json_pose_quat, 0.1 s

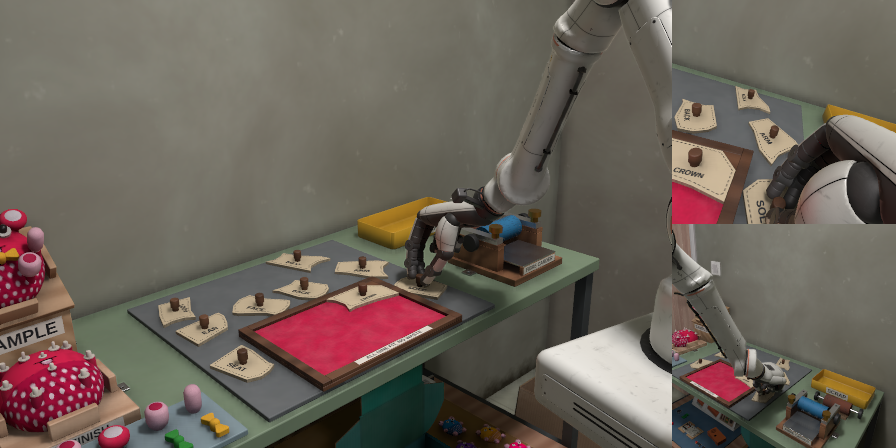R 649 46 842, 10 32 -94, 99 1 11, 7, tips 21 53 176, 34 82 178, 9 81 177, -14 58 91, -30 56 82. Camera -414 760 1416, 84 -42 -34, -46 -89 -4
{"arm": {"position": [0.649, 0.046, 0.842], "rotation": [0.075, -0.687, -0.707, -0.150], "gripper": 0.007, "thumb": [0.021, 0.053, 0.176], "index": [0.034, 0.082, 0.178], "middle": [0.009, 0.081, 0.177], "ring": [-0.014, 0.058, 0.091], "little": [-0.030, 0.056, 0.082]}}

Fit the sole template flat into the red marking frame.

{"arm": {"position": [0.649, 0.046, 0.852], "gripper": 0.000, "thumb": [0.022, 0.063, 0.173], "index": [0.033, 0.076, 0.176], "middle": [0.009, 0.077, 0.176], "ring": [-0.014, 0.058, 0.087], "little": [-0.029, 0.057, 0.078]}}
